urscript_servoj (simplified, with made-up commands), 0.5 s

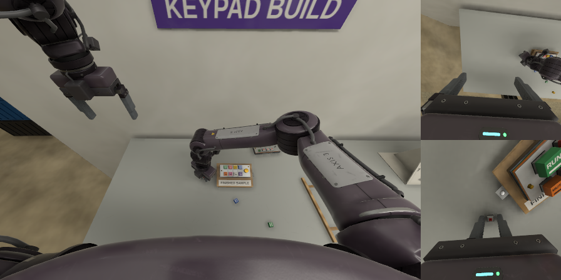R joints 79 2 -113 78 -65 -6 26, 428 33 19, 0 0 -100, -64 -77 0, 29. L joints -17 141 35 108 -78 48 137, 432 276 431, 0 0 -100, 0 -100 0, 110. Torso joints 849. Base. Head 0 51. Camera 132 2 693, 62 0 -78, 0 -100 0
right: servoj([1.3843, 0.0398, -1.9726, 1.3626, -1.1352, -0.1032, 0.4574])
right: rq_move(188)
left: servoj([-0.2906, 2.4648, 0.6058, 1.8905, -1.3675, 0.8351, 2.3960])
left: rq_move(0)
set_torso([0.849])
set_base([0.000, 0.000, 0.0000])
set_head([0.0006, 0.8956])

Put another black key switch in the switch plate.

right: servoj([1.3787, 0.0408, -1.9764, 1.3552, -1.1271, -0.1053, 0.4514])
left: servoj([-0.2902, 2.4638, 0.6046, 1.8904, -1.3677, 0.8348, 2.3948])
set_base([0.000, 0.000, 0.0002])
